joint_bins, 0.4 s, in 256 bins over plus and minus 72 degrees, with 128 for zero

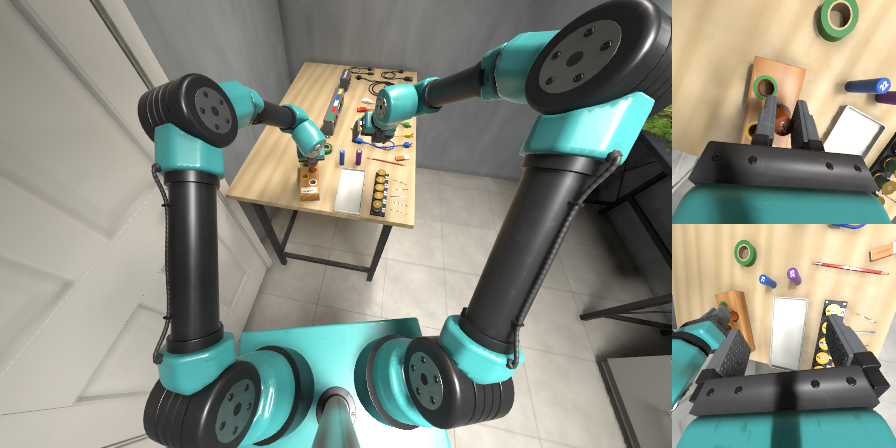R joints 0 33 97 156 -20 17, 695 -171 1006, 51 15 -84, 0 -98 -18, 94. L joints -13 55 80 120 -30 60, 748 34 875, 52 4 -85, 6 -100 -1, 21. Camera 39 -6 1488, 54 -4 -84, -8 -100 0

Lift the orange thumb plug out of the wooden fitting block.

123 149 93 129 97 133 255 123 117 131 129 118 130 0
